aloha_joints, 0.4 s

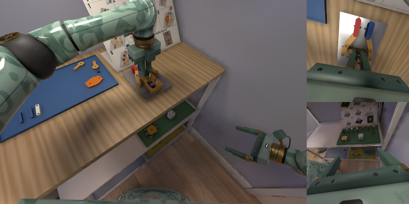R joints -28 57 8 107 134 -40 98, 381 -344 697, 55 65 -52, 77 -64 2, 110. L joints 99 10 -83 69 121 -115 -46, 596 40 878, 1 0 -100, 61 -79 0, 14. Torso joints 214. Base. Camera 194 1 1235, 57 1 -82, 2 -100 0
[1.732, 0.177, -1.446, 1.202, 2.117, -2.016, -0.800, 0.13, -0.496, 0.999, 0.138, 1.869, 2.336, -0.690, 1.714, 1.00, 0.214, 0.000, 0.000, 0.000]

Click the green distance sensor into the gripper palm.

[1.726, 0.174, -1.445, 1.194, 2.111, -2.013, -0.806, 0.26, -0.495, 0.998, 0.136, 1.867, 2.335, -0.691, 1.714, 1.00, 0.214, 0.000, 0.000, 0.000]
